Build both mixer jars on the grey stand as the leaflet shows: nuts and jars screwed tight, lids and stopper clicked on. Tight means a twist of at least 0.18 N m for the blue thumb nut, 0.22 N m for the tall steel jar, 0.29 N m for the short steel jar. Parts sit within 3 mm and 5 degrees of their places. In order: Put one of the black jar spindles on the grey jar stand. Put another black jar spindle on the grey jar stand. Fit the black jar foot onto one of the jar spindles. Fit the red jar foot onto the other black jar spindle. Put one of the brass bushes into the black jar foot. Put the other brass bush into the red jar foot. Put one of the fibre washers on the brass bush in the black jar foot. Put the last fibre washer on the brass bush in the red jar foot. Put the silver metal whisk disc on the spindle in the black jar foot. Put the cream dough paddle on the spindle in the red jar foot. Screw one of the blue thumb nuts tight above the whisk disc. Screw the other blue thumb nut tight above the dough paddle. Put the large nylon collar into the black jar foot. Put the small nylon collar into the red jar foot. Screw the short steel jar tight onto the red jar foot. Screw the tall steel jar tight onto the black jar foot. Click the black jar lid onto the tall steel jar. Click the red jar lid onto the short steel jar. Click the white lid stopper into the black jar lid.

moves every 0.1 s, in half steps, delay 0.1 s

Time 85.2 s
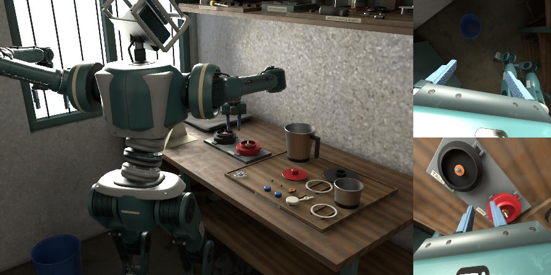C522 R530667686501600501600499498036e564593623 L339623654500600500600500495110e322559582

R545506399497526500500e556486411
R544508398500526500500
R544508398498526499500
R545510399497526500500
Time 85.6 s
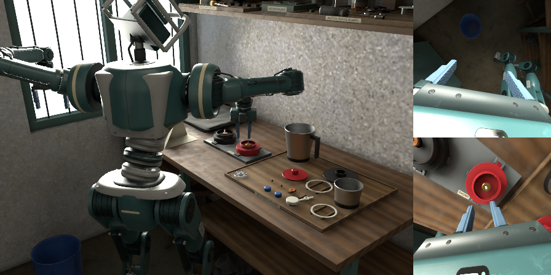C522 R540669665501600501598499479036e575591603 L339623654500600500600500495110e322559582

R544512401499526502500
R544512401499526502500
R544512401498526499500
R545512402498526499500
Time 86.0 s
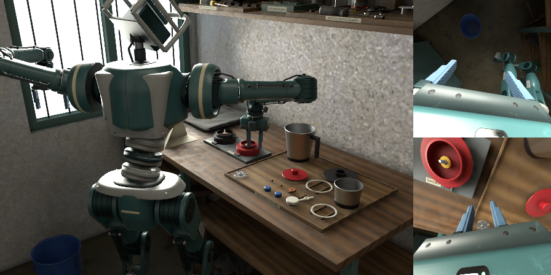C522 R549671643501600500592499460036e579591580 L339623654500600500600500495110e322559582

R545512402500524500500
R544512401499524502500
R544512401499526502500
R542512403500526500500e468490395
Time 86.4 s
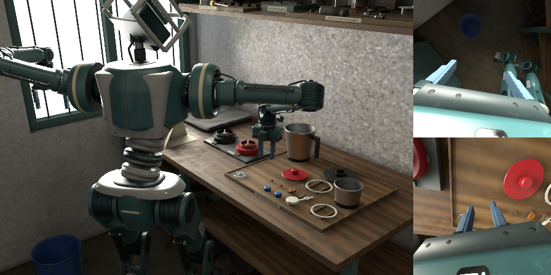C522 R559674621500600500583500444036e577589555 L339623654500600500600500495110e322559582

R544512404498526499500e464492397
R544512404498526499500e457490404
R544512404500526500500e450484411
R543516405500524500500e449482421
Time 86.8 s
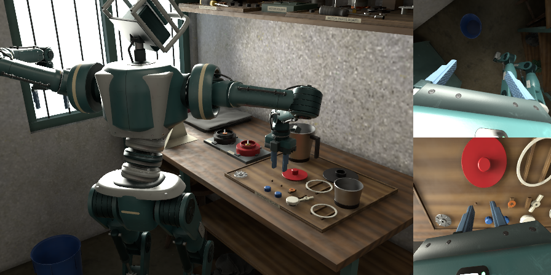C522 R568676600501600500570499429036e567587534 L339623654500600500600500495110e322559582

R540522411500524500500e455486442
R530528436500520500500e473492467
R516534462498514499500e492500491
R508522484
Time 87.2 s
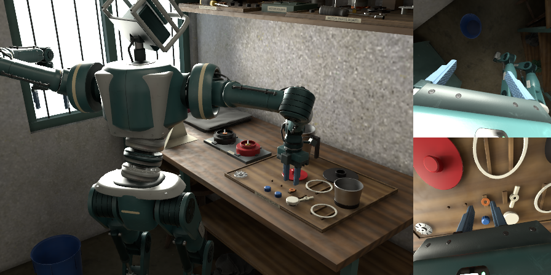C522 R575682586501600500559499419036e561585526 L339623654500600500600500495110e322559582

R502508494500502500500
R500500500
hold
hold
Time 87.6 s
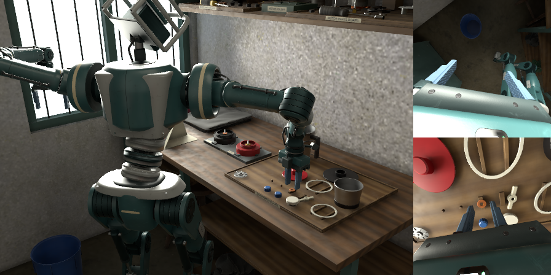C522 R575683585501600500558499419036e561585525 L339623654500600500600500495110e322559582

hold
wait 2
R500500503
hold
R500500500
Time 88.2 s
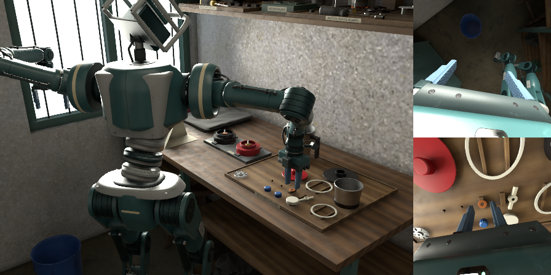C522 R575683585501600500558499419036e561585526 L339623654500600500600500495110e322559582

hold
R500506500
R500514500
R500518497
R498518499
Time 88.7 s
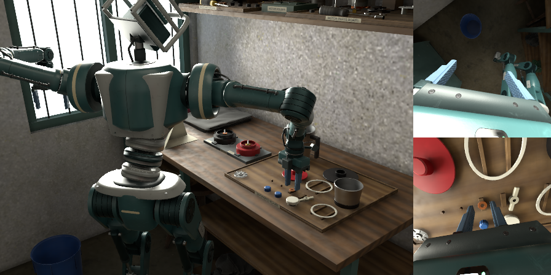C522 R575685585501600500558499419036e562585527 L339623654500600500600500495110e322559582

R500514500
R502508501
hold
hold
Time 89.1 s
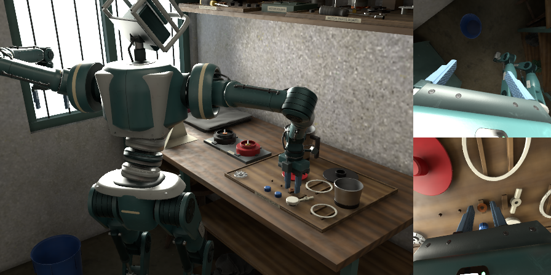C522 R575687585501600500558499419036e563586528 L339623654500600500600500495110e322559582

R500500500500500500497
hold
R500500500500500500497
hold
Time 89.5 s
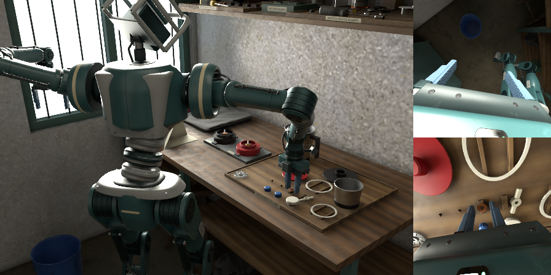C522 R575687585501600500558499419031e563586528 L339623654500600500600500495110e322559582

R500500500500500500497
hold
R500500500500500500497
hold
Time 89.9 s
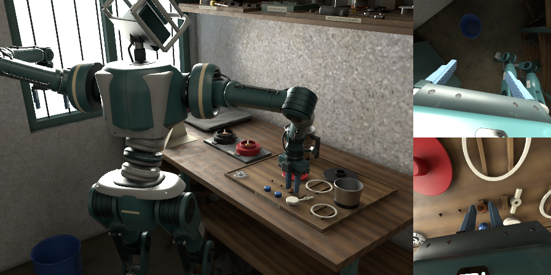C522 R575687585501600500558499419025e563586528 L339623654500600500600500495110e322559582

R500500500500500500497
hold
R500500500500500500497
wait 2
R498500499500500500497
hold
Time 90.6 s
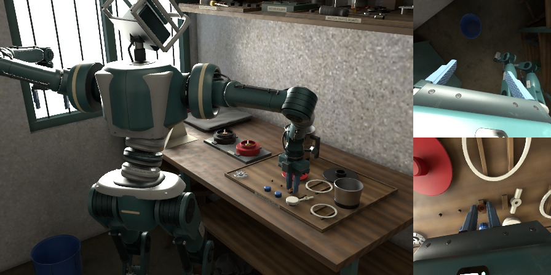C522 R575687585501600500558499419021e563586528 L339623654500600500600500495110e322559582

R500500500
hold
R500498500
R500488500
R499474504
R493460520500494500500
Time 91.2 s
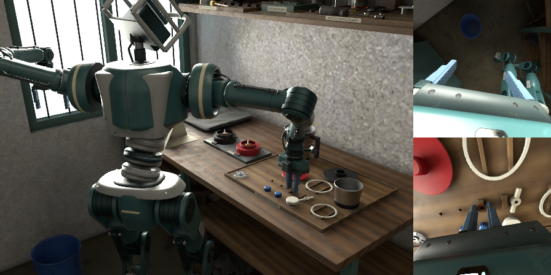C522 R575686585501600500558499419021e562585527 L339623654500600500600500495110e322559582

R484454544500486500500e506502508
R476466569499482502500e527512533
R469480586499482502500e544518560
R466488594500482500500
